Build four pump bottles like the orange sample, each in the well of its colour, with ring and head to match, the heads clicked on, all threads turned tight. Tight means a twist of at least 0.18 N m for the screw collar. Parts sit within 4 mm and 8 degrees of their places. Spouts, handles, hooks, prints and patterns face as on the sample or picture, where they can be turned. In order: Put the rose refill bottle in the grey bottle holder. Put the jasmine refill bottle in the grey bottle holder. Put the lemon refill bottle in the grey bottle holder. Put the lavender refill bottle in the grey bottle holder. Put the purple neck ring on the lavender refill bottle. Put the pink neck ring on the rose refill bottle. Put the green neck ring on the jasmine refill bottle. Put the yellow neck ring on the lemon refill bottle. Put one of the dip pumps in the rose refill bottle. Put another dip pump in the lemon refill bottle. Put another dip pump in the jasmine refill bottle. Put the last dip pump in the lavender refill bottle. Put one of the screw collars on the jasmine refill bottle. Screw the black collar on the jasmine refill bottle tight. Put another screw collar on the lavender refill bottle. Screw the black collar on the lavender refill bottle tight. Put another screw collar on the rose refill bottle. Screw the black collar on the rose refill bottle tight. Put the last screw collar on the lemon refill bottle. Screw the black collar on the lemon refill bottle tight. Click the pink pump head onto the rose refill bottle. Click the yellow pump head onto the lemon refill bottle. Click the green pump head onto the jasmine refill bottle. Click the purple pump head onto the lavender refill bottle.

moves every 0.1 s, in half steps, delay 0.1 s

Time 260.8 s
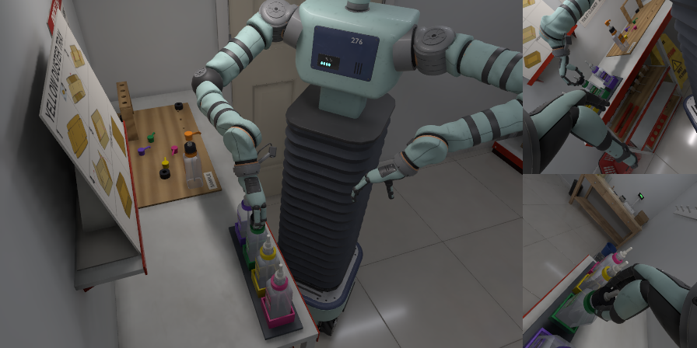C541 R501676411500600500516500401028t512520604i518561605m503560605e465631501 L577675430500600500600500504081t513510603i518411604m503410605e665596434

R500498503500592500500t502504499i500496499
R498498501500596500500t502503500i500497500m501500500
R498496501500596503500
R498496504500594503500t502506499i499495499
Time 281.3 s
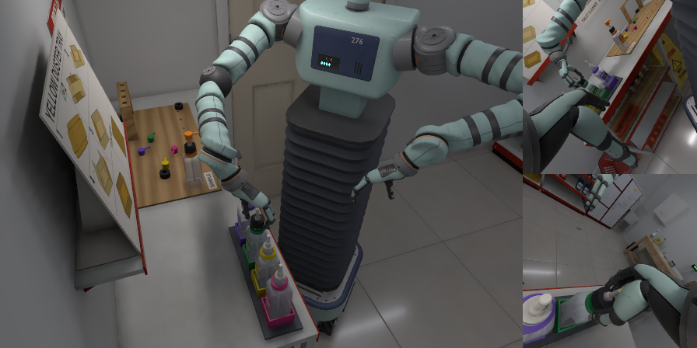C541 R501678411500600500587499451041t512512605i518566605m504566605e472626492 L577675429500600500600500504081t513510603i518411604m503410605e665596434

R501498504500502500500t500505500i500495500m500495500
Rt501504500m500499500
R500496503500504500500t502517496i499489498m500495499
R500496503500510500500t503529490i499482495m500491497
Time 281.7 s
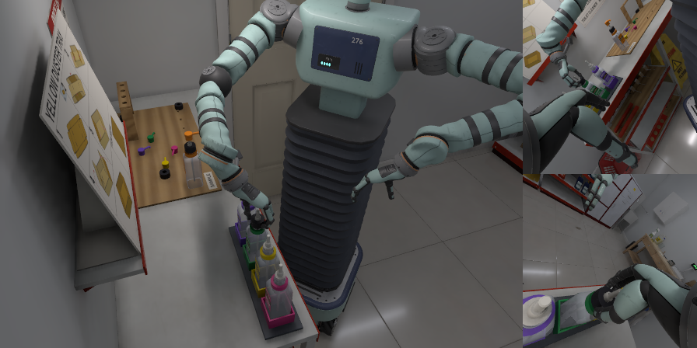C541 R501678411500600500586500450032t513517605i518562605m504561605e472626492 L578675429500600500600500504081t513510603i518411604m503410605e665596434

R500498503500530500500t503529489i499480494m500491497
R498498504500552500500t502524492i499482495
R497498505498570501500t502519494i499485496m500493498
R498498504498580501500t502514496i499488497m500495499
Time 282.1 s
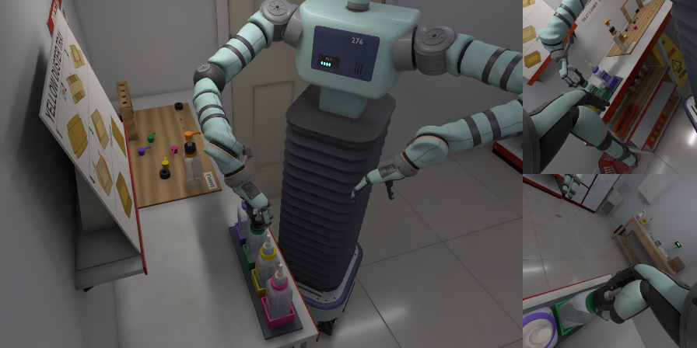C541 R501678411500600500568500426027t512521604i518561605m503559605e467625496 L578675429500600500600500504081t513510603i518411604m503410605e665596434

R500496503500580500500t502510498i500491499m500497500
R500496503502578499500t502507499i500493499m500498500
R500498503499580498500t502505499i500495499m500499500
R500498500499586498500t502504499i500496499
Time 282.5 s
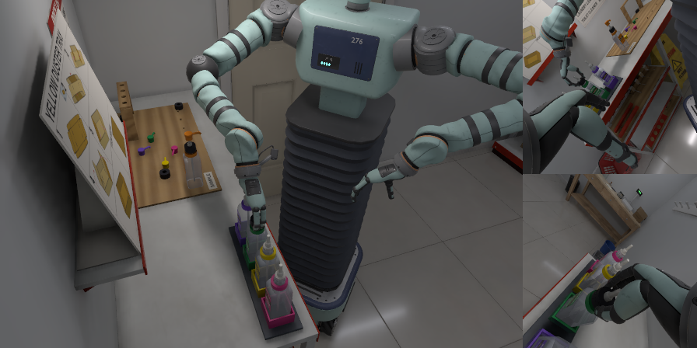C541 R501678411500600501514501401029t512519604i518561605m503559605e463621498 L577675429500600500600500504081t513510603i518411604m503410605e665596434

R498498501500594500500i500497500
R498498504501598502500t501504500m501500500
R500496503500598500500t502507499i499495499m500499500
R500498503500598500500i499494499e570504452
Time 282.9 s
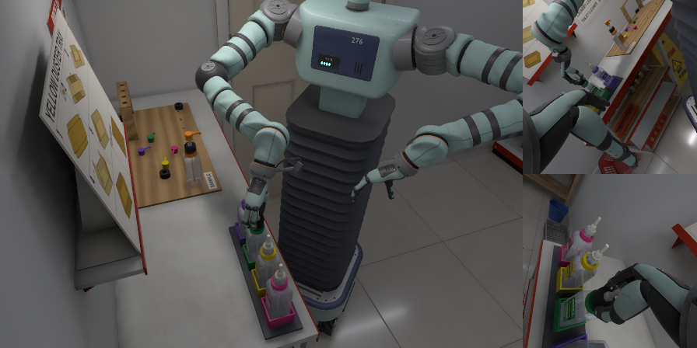C541 R501678411501600500446500416030t512518604i518561606m504560605e469623493 L577675429500600500600500504081t513510603i518411604m503410605e665596434

R500498503501598502500t502506499i499496499
R498496504501596502500t501505499i500497499
R500498506501586502500t501504500m500500499
R500498506501570502500t501503500i500498500
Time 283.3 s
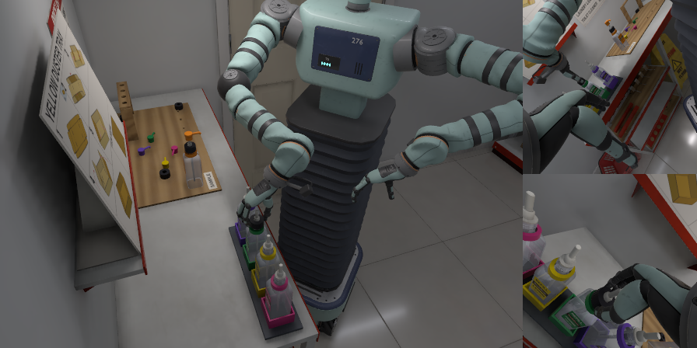C541 R501678411500600500404500474029t512518604i518561605m503559605e485624484 L578675429500600500600500504081t513510603i518411604m503410605e665596434

R500498506501540502500t502505500i499496500
Rt502508499i499495499m500499500
R500496506500502500500t502507499
Rt502505499i500496499
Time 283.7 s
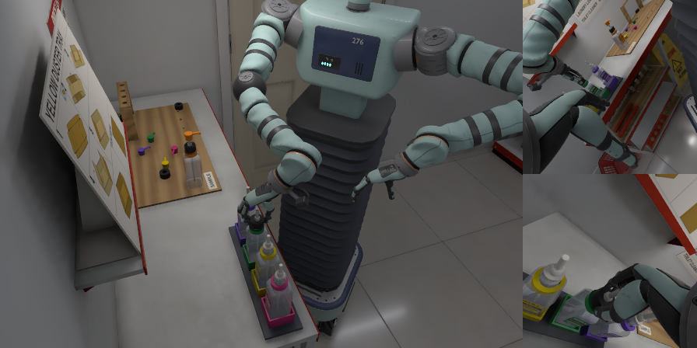C541 R501678411499600500400499499029t512518605i518560605m503560605e495623480 L578675429500600500600500503081t513510603i518411604m503410605e665596434

R498498504t502504499i500497499
Rt501502500i500498500m501500500
Rt500501500i500499500m500501500
Rt499500500i500501500
R498496504500496500500t500499500i500501500m500502500
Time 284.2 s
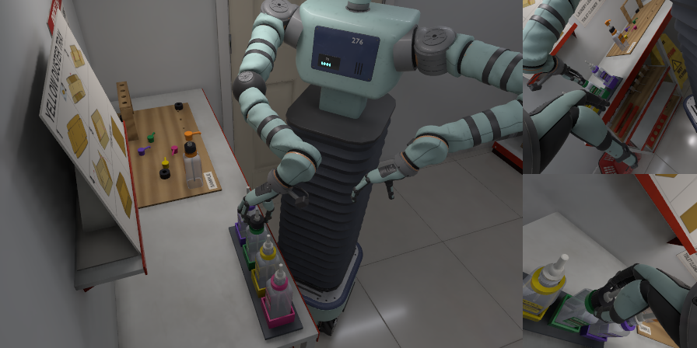C541 R501678411500600500400500499031t512517605i518561605m504560605e495623480 L578675429500600500600500504081t513510603i518411604m503410605e665596434

R498496504500488500500t500498500i500502500m500502500
R498498504500468500500t500497500i500503500m500503500
R500498503500444500500t500495500i500505500m500505500
R497496503499422498500t501496500i500503500m500504500e426496528
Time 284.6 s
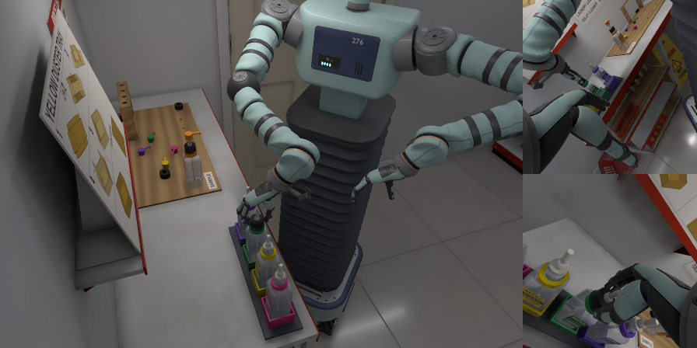C541 R501678411499600500402499480035t511515605i518564605m503563605e491624481 L578675429500600500600500503081t513510603i518411604m503410605e665596434

R498496504500408497500
R500498503502402499500t501499500
R500498503500400500500
R500496503499398498500
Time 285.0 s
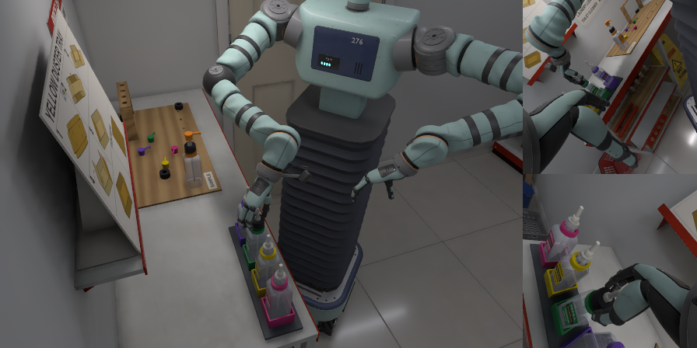C541 R501678411499600501438500421041t512512605i518566605m503566605e475623489 L577675429500600500600500504081t513510603i518411604m503410605e665596434

R500496503500398497500
R500496500500404497500
R500496500500408497500
R498496501499414498500
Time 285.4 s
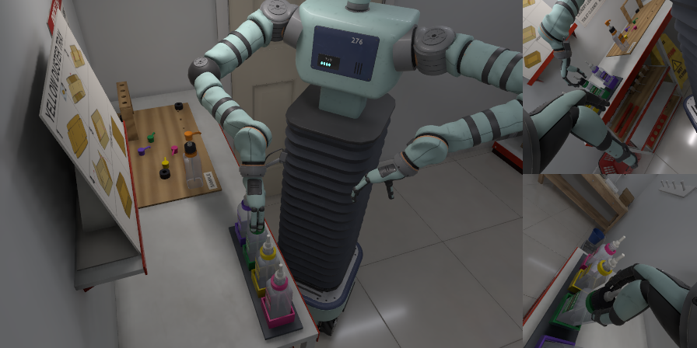C541 R501678411499600501509501400041t512512605i518566605m503566605e464622497 L577675429500600500600500504081t513510603i518411604m503410605e665596434

R498496501499420498500
R498496501500426497500
R501496502499434498500
R503496503499460498500
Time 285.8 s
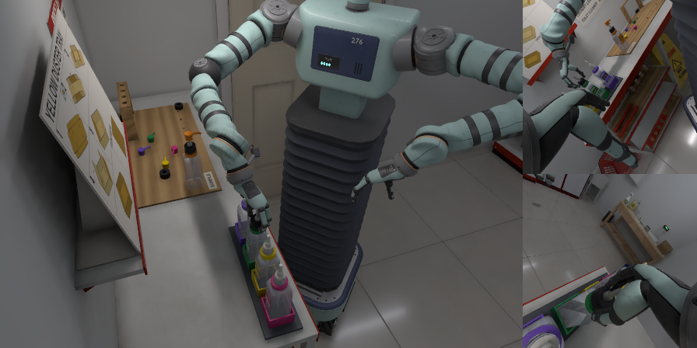C541 R501678411500600500564500423041t512512605i518566605m503566605e464623497 L577675429500600500600500504081t513510603i518411604m503410605e665596434

R500496503500486500500
hold
hold
Rt500503500i500497500m500498500
R500496503500502500500t500506500i500495500m500495500
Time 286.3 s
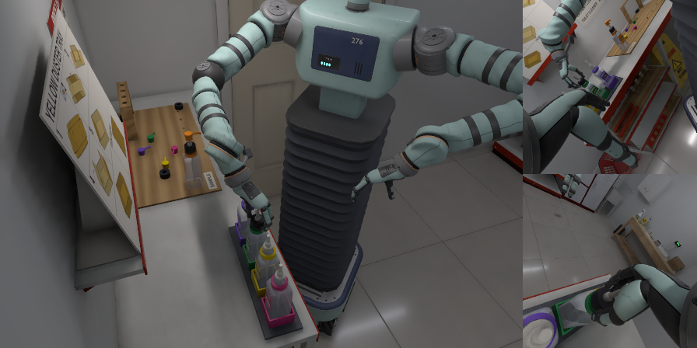C541 R501678411500600500572500431041t512512605i518566605m503566605e467624496 L578675429500600500600500503081t513510603i518411604m503410605e665596434

Ri500495500
R500498503500502500500t500505500i500496500m500495500
R500498506500504500500t501510498i500493499
R500496506499510498500t502520495i499487497m500495499
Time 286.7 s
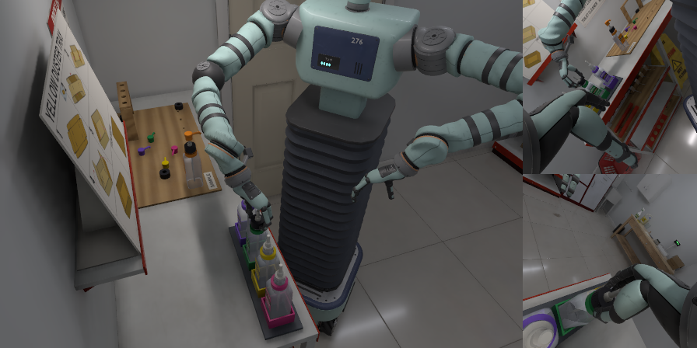C541 R502678411500600500572500430032t512517605i518561605m503561605e467624496 L577675429500600500600500504081t513510603i518411604m503410605e665596434

R500496503499530498500t502518495i499489497
R498498501498550501500t501515496i499488497m500495498
R498498504500564503500t502511498i499490498m500495499
R501498504500572500500i499491498m500496499
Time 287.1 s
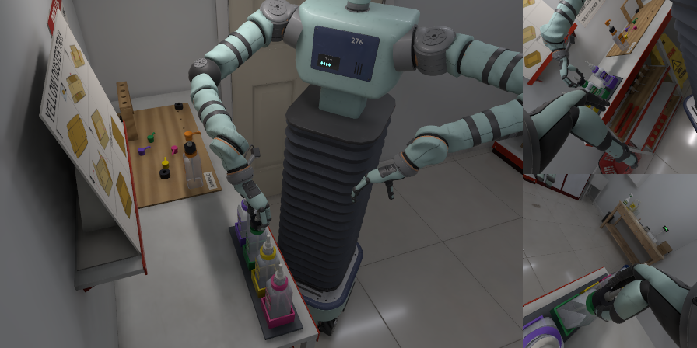C541 R501678411500600500554500416028t512520604i518560605m503560605e464622498 L577675429500600500600500504081t513510603i518411604m503410605e665596434

R500496503499578498500t502511498
R498498501500584500500t502510498i500493498m500498499
R498498501500590500500t502507499i500495499
R500496503500596500500t501505499i500496499m501499500
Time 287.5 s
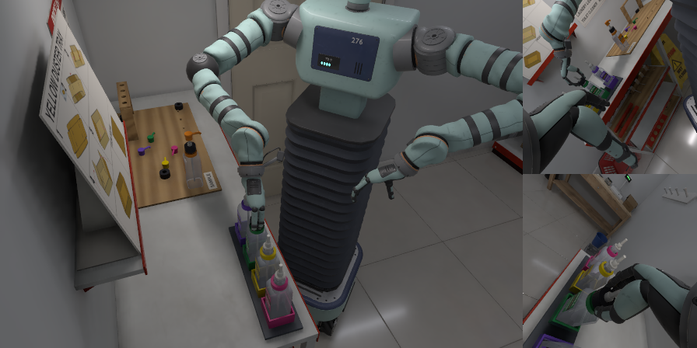C541 R501678411499600500498500400029t512519604i518560605m503560605e464619497 L578675429500600500600500504081t513510603i518411604m503410605e665596434

R500496503500598500500e552504460
R500498503500598500500
R500498503500598500500t502507499
R498496504501596502500t502509498i499494499m500498499
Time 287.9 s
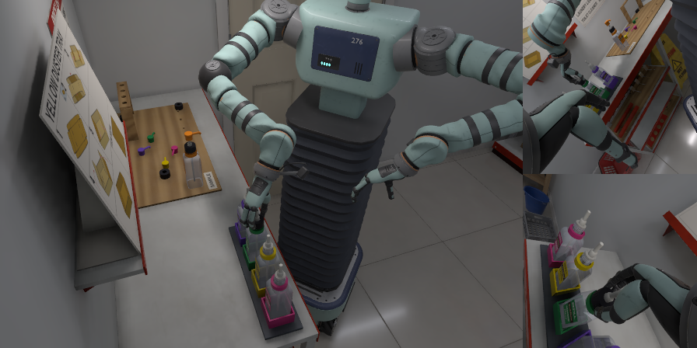C541 R501678411501600500432500427030t512518604i518560605m504560605e474621489 L577675429500600500600500504081t513510603i518411604m503410605e665596434

R500498506501586502500t502510498m500497499
R501498507501570502500
R500496506501542502500t502510498i500493499
Ri500492499
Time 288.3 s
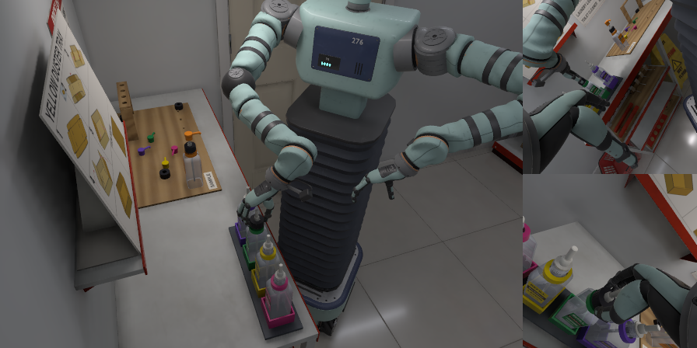C541 R501678411500600500402500483029t512518604i518560605m504560605e490622481 L578675429500600500600500504081t513510603i518411604m503410605e665596434

hold
hold
Rt501505499i499497499m500499499
Rt499500500i500500499m500501500
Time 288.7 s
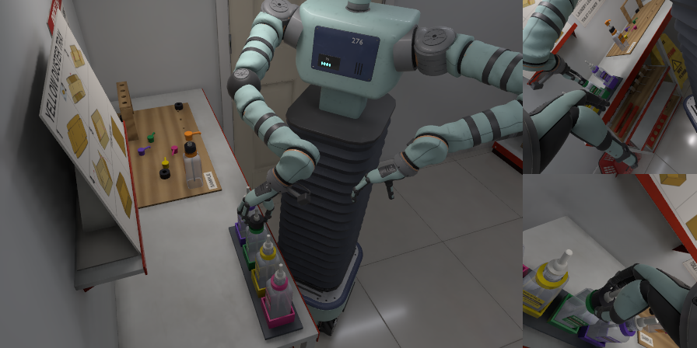C541 R501678411500600501401500489029t512518604i518560606m504560605e492622480 L577675429500600500600500503081t513510603i518411604m503410605e665596434

R501498504500496500500t500499500i500501500
R500496503500488500500t500498500i500502500m500502500
R500496503499470498500t500498500i500502500m500502500e470492508
R498498504499452498500t500497500i500503500m500503500
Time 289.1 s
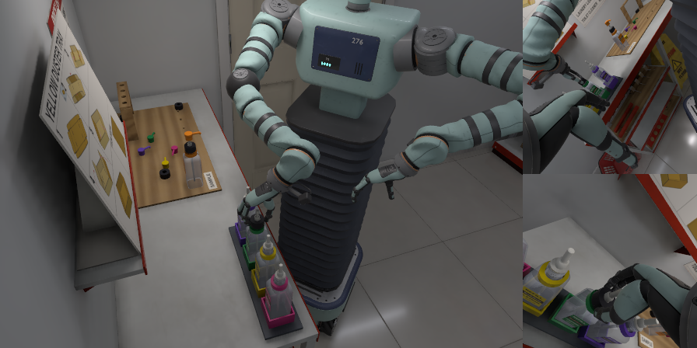C541 R501678411499600501401500485032t512517604i518562605m504561605e491622481 L578675429500600500600500504081t513510603i518411604m503410605e665596434

R497496503500432500500t500496500i500504500m500503500
R497496503500416500500m500503500
R500498503499410498500t501498500
R500498503500408497500
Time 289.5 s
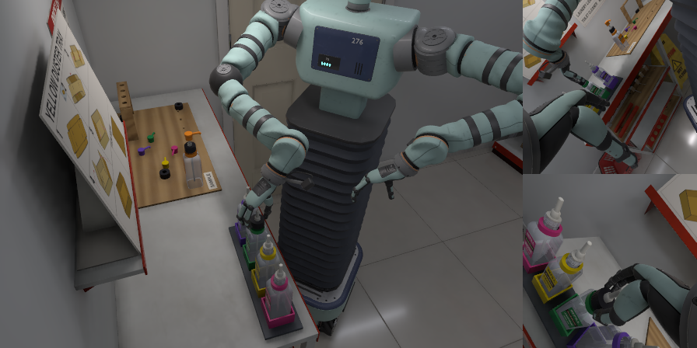C541 R501678411499600500421500439039t512513604i518565605m504565605e478621487 L577675429500600500600500503081t513510603i518411604m503410605e665596434

R500496503502408499500
R500496503500408500500i499500500e455488534
R500496503499412498500
R498496501500416497500
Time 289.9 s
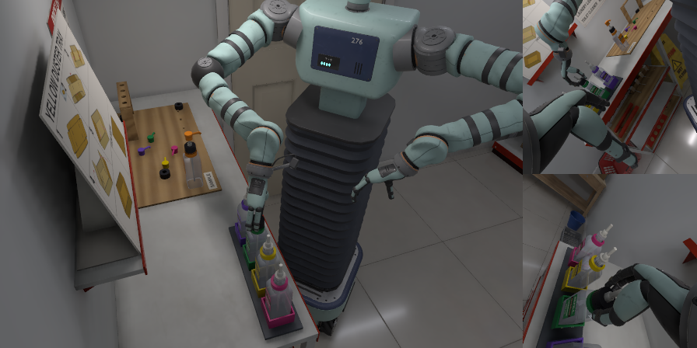C541 R501678411499600501480500402041t512513604i518566605m504566605e466620495 L577675429500600500600500504081t513510603i518411604m503410605e665596434

R498498501500422497500
R500496500500428497500
R498494501499434498500
R500496503499440498500
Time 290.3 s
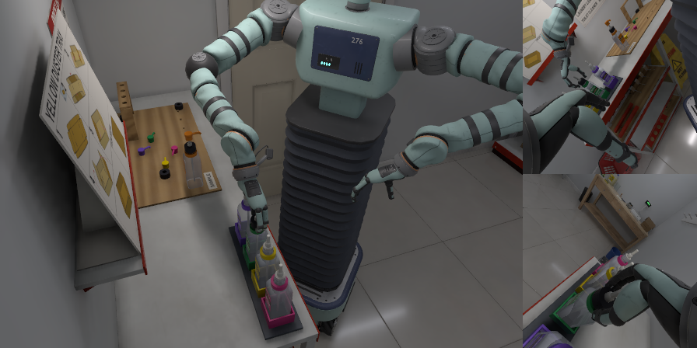C541 R501678411499600501540501408041t512513604i517566605m504566605e463619497 L577675429500600500600500504081t513510603i518411604m503410605e665596434

R500498503499464498500
R500496503499488498500
hold
hold
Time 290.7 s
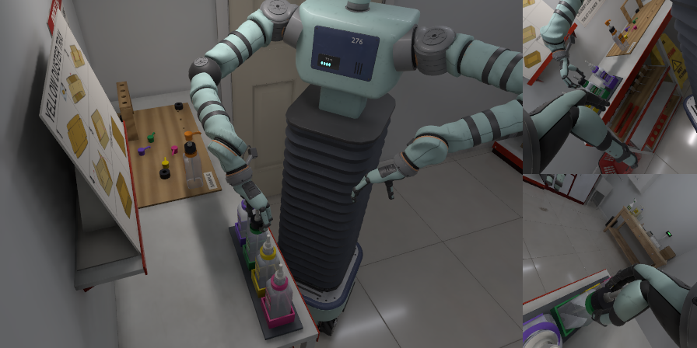C541 R502678411501600500564499423041t512513604i517566605m504566605e465622497 L577675429500600500600500504081t513510603i518411604m503410605e665596434

R500498503t500503500i500497500m500498500
Rt500505500i500495500m500496500
R500498503501502502500m500496500
R500498503501504502500t500505500i500495500m500496500
R500498503498504501500t500504500i500495500m500496500
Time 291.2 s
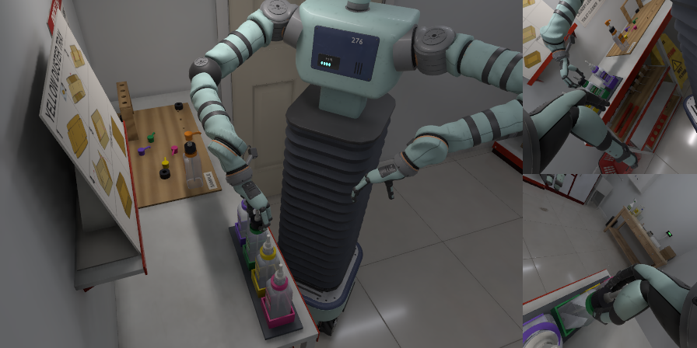C541 R502678411500600500563500423034t512516604i517562605m504563605e465621497 L577675429500600500600500504081t513510603i518411604m503410605e665596434

R500496503497510500500t500499500i501500500m500496500
R498496504500530500500i500501500m500496500
R498498504500552500500t501502500i500498500m500501500
R498498504500564500500t502515497i499490498m500498499
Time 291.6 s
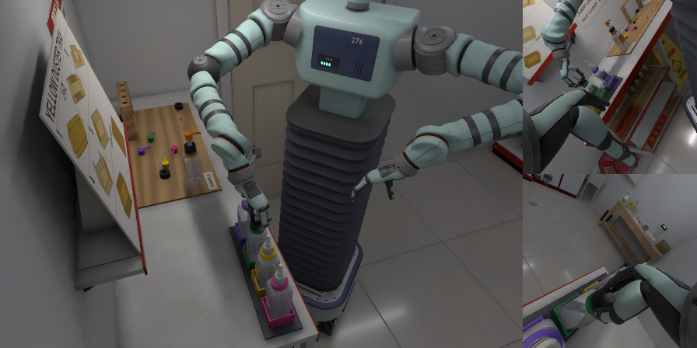C541 R502678411500600500553500415032t512516605i518561605m504559605e463620497 L577675429500600500600500504081t513510603i518411604m503410605e665596434

R500496503500572500500t503525493i499483495m500494498
R500496503500582500500t504532489i499479493m500490497
R500496503499584498500t504530489i499479493
R500496500497572500500t504530489i499478493m500491497
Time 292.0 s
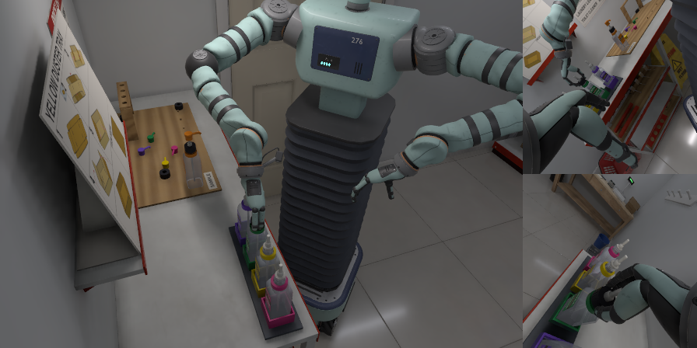C541 R501679411500600501501501400027t512519604i517559605m503558605e463616496 L577675429500600500600500504081t513510603i518411604m503410605e665596434

R498496501498556501500
R500496503500542500500
R500498503500530500500
R498498504500526500500
